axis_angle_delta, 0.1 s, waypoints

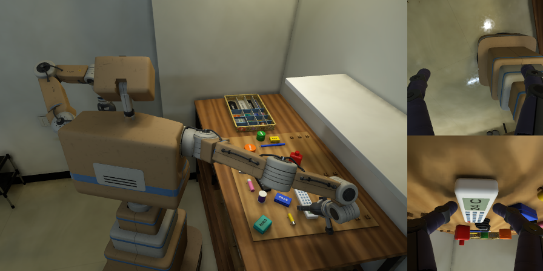R 39 -710 30, 62 18 -76, -28 96 0, 50, tips 0 -33 146, 0 33 147. L 306 270 95, 0 0 -100, 0 -100 0, 126, tips 0 75 146, 0 -74 147. Base. Camera -693 -421 882, 78 16 -60, 20 -98 1

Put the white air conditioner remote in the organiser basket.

right position: 0.0 0.1 0.0; rotation: -0.86 -0.01 0.50 0.3; gripper: 1.9; thumb: 0.0 1.8 -0.4; index: 0.0 -2.4 -0.6
left position: 0.0 0.0 0.0; rotation: -0.64 -0.77 -0.02 0.1
base: 0.0 0.0 0.0
